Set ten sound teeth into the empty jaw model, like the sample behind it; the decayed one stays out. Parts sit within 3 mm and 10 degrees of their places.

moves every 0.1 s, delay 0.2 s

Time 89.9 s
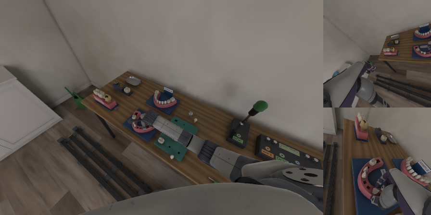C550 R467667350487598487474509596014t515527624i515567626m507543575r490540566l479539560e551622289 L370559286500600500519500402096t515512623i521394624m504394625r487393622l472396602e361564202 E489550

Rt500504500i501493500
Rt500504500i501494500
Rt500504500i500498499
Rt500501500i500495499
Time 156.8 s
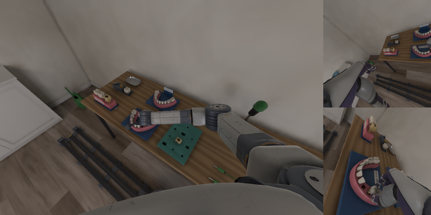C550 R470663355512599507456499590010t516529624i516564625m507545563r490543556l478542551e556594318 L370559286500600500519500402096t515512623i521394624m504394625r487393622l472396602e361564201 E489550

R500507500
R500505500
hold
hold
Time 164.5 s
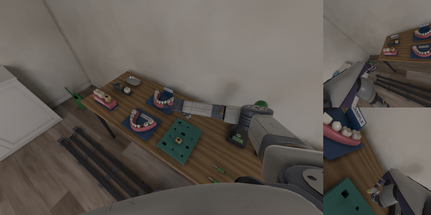C550 R542657367535593486541499591006t515531624i515561626m507544565r490541557l478541552e586588313 L370559286500600500519500402096t515512623i521394624m504394625r487393622l472396602e361564202 E489550

R430491487500483500500e458504511
R430493487501483500500t501508498e455503509
R431496487501483500500e453502508
R431498487501483500500
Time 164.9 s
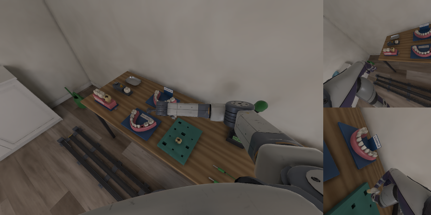C550 R516652362538592494519498598006t515531624i515561626m507544564r490542557l478541552e572589318 L370559286500600500519500402096t515512623i521394624m504394625r487393622l472396602e361564202 E489550

R430500487501482500500
R430502487501482500500
R433505487501481500500e453500497
R439509488501481500500t502510498i502490497e457499495
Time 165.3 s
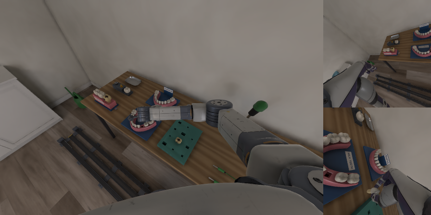C550 R489651357538592504496497600006t515531624i515561626m507544564r490543557l478541551e553590320 L370559286500600500519500402096t515512623i521394624m504394625r487393622l472396602e361564201 E489550

R453511491501484500500t502512497i502489496r500500499
R473513495500490501500t502513496i502487495m500501499
R490512498500495501500t502514495i502486495
Rt502513496i502488496r500501499
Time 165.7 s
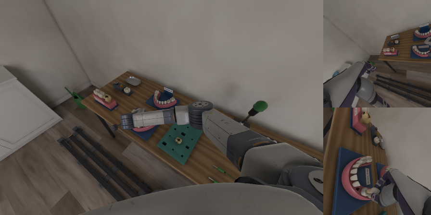C550 R466654353537592514472496596006t515532625i516560626m507544564r490543557l478541551e536590318 L370559286500600500519500402096t515512623i521394624m504394625r487393622l472396602e361564202 E489550

R500503500t501508498i501493498
R500501500
Rm500499501r500500501
Ri501492498r500499501
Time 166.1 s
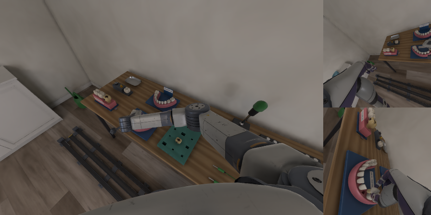C550 R463657353536592516468496595006t516532624i516560626m507545563r490543556l478541551e534592317 L370559286500600500519500402096t515512623i521394624m504394625r487393622l472396602e361564201 E489550

hold
hold
R501503500499504500500
R500505499499507499500
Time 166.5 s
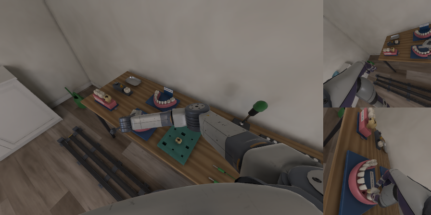C550 R463657353536592516468496595006t516531624i515561626m507544564r490543557l478541551e535592317 L370559286500600500519500402096t515512623i521394624m504394625r487393622l472396602e361564201 E489550

R500508499499507499500
R499509499
R500510500
R500511500
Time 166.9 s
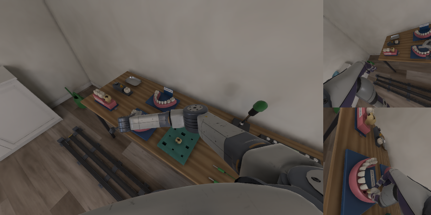C550 R463659352537592513475497597006t516532624i515561626m507544564r490542557l478541551e532593315 L370559286500600500519500402096t515512623i521394624m504394625r487393622l472396602e361564201 E489550

R501511500
R500511500
R500509500
R499507500
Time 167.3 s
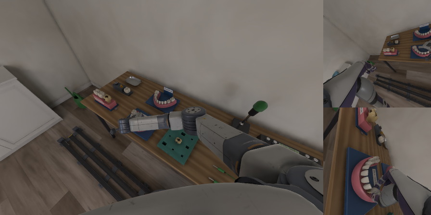C550 R463663352537592512475497597006t516532624i515561626m507544564r490542557l478541551e531595314 L370559286500600500519500402096t515512623i521394624m504394625r487393622l472396602e361564201 E489550

R500505500e501507496
Re502508495
hold
R500500500
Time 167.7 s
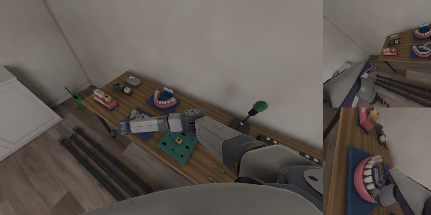C550 R463666352537592512475497597006t516531624i515561626m507544564r490542557l478541551e531596313 L370559286500600500519500402096t515512623i521394624m504394625r487393622l472396602e361564201 E489550

hold
hold
Rt500506498i501494498
Rt500502500i500498500
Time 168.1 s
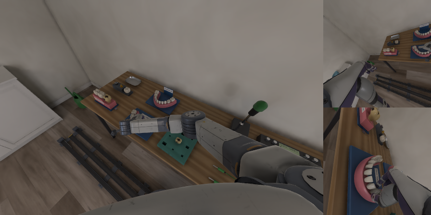C550 R463666352537592512475497597006t516531624i515561626m507544564r490542557l478541551e531598312 L370559286500600500519500402096t515512623i521394624m504394625r487393622l472396602e361564202 E489550

Rt500499500i500501500
Rt500497500i499503500
Rt500496500i499504500
hold
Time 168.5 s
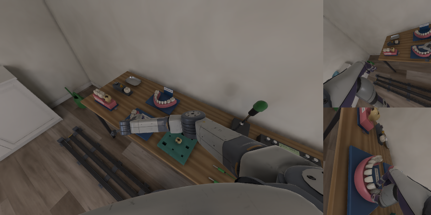C550 R463666352537592512475497597008t515531625i515562626m507544564r490542557l478541551e531598312 L370559286500600500519500402096t515512623i521394624m504394625r487393622l472396602e361564202 E489550

Rt500499500i500503500m500500502r500500502l500499501
Ri500501499m500500504r500500504l501497503
Rt500501500r500499504l501498505
Rm500497505l500500504
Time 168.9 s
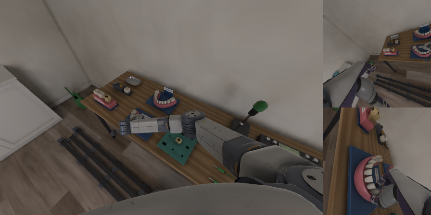C550 R463666352537592512475497597013t515527625i515566626m507544564r490542557l478541552e531598312 L370559286500600500519500402096t515512623i521394624m504394625r487393622l472396602e361564201 E489550

Rm499498505r500498504l500500503
Ri500499500l501499502
Rr500499503l501499503
Rm500501502r500500502
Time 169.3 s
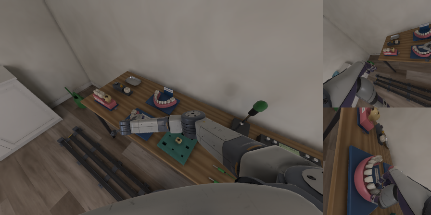C550 R463666352537592512475497597011t515528625i515566625m507542570r490541562l478540556e531598312 L370559286500600500519500402096t515512623i521394624m504394625r487393622l472396602e361564202 E489550

Rr500500502
hold
R500497500m500501501
R500492500m500501501
R500483500t500488500i500512500
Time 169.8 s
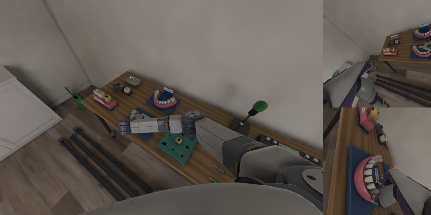C550 R463666352537592512475497597011t515528625i515565625m506543573r490540566l479539559e531598312 L370559286500600500519500402096t515512623i521394624m504394625r487393622l472396602e361564202 E489550

R501475500499500501500t500481500i500519500
R503464497499500502500
R508453492498500504500
R514445485498500507500e530484516
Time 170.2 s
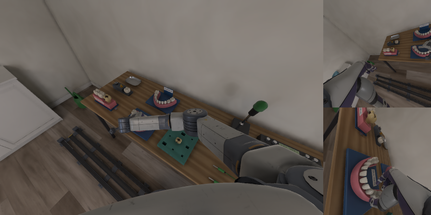C550 R463659352536592512475497597031t515515625i515579626m506544574r490540566l479539559e533596313 L370559286500600500519500402096t515512623i521394624m504394625r487393622l472396602e361564202 E489550

R521445479497500509500
R524455475497500510500
R524472474496500509500
R519487479497500507500
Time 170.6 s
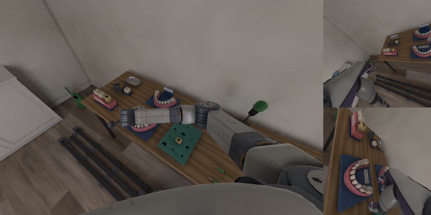C550 R469639346527596510475497597040t515509625i515584625m506544574r490540566l479539559e543591319 L370559286500600500519500402096t515512623i521394624m504394625r487393622l472396602e361564201 E489550

R510496488498500504500
R504499496
R500500499499500500500
hold
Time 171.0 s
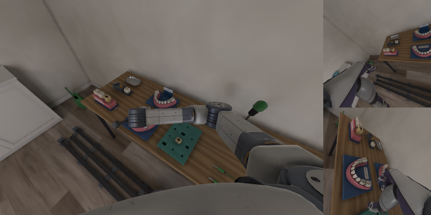C550 R474634339519598507475498597040t515509625i515584625m506544574r490540566l479539559e554592319 L370559286500600500519500402096t515512623i521394624m504394625r487393622l472396602e361564202 E489550

R500500500
hold
hold
hold
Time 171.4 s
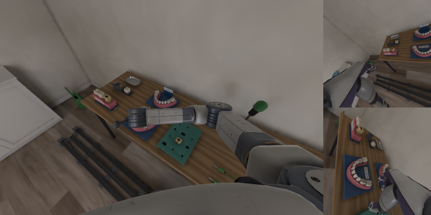C550 R475634339519598506475499597040t515509625i515584625m506544574r490540566l479539559e555592319 L370559286500600500519500402096t515512623i521394624m504394625r487393622l472396602e361564201 E489550

hold
hold
hold
hold
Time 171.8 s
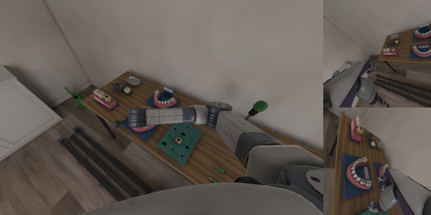C550 R475634339519598506475499597040t515509625i515584625m506544574r490540566l479539559e555592319 L370559286500600500519500402096t515512623i521394624m504394625r487393622l472396602e361564201 E489550

hold
hold
hold
hold
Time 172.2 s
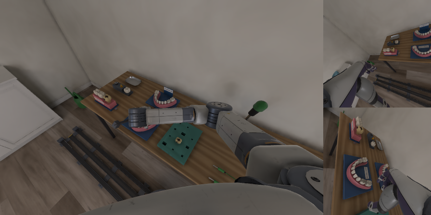C550 R475634339519598506475499597040t515509625i515584625m506544574r490540566l479539559e555592319 L370559286500600500519500402096t515512623i521394624m504394625r487393622l472396602e361564201 E489550

done
